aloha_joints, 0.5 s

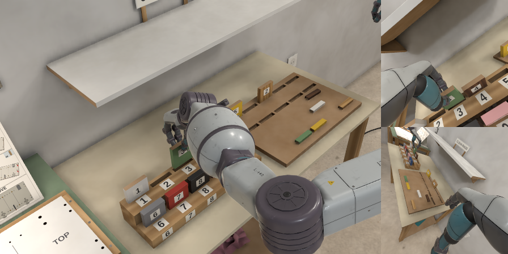R joints 11 62 39 118 88 -87 -19, 508 -531 1081, 0 0 -100, 83 55 0, 119, tips 21 -14 152, 30 130 154, 6 130 155. L joints 98 64 -82 96 62 -49 30, 807 389 940, 3 2 -100, -99 16 -3, 10, tips 21 -41 153, 29 -71 155, 6 -71 155. Torso joints 472. Base. Camera 98 1066 1824, 53 -55 -64, -75 -66 -7
[1.703, 1.111, -1.438, 1.667, 1.087, -0.864, 0.530, 0.08, 0.021, -0.041, 0.153, 0.029, -0.071, 0.155, 0.006, -0.071, 0.155, 0.186, 1.090, 0.685, 2.051, 1.537, -1.527, -0.339, 1.00, 0.021, -0.014, 0.152, 0.030, 0.130, 0.154, 0.006, 0.130, 0.155, 0.472, 0.000, 0.000, 0.000]

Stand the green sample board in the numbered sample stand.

[1.686, 1.109, -1.439, 1.665, 1.061, -0.849, 0.548, 0.00, 0.021, -0.057, 0.148, 0.029, -0.062, 0.151, 0.006, -0.064, 0.152, 0.186, 1.089, 0.686, 2.052, 1.537, -1.527, -0.339, 1.00, 0.021, -0.014, 0.152, 0.030, 0.130, 0.154, 0.006, 0.130, 0.155, 0.472, 0.000, 0.000, 0.000]
